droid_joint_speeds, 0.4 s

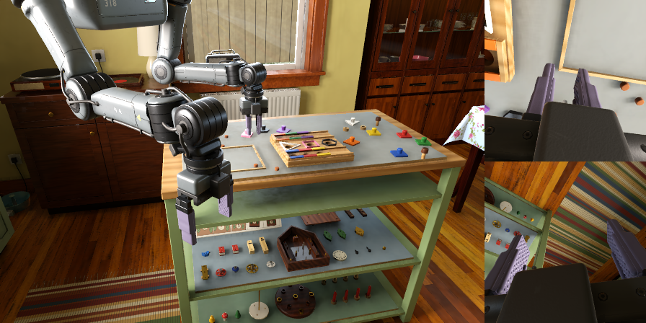R joints 30 2 3 68 0 -98 -3, 596 -277 146, 0 0 -100, 0 -100 0, 94. L joints -19 -8 15 117 -21 -97 -39, 310 289 87, 0 1 -100, -68 -73 0, 26. Torso joints 650. Base. Camera 962 -650 542, -54 71 -45, 80 60 -1

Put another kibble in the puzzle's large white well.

[0.00, 0.00, 0.00, 0.00, 0.00, 0.00, 0.00, 0.00, -0.66, 0.16, -0.40, 0.37, -0.02, 0.26, 0.45, 0.73, 0.000, 0.000, 0.000, 0.000]
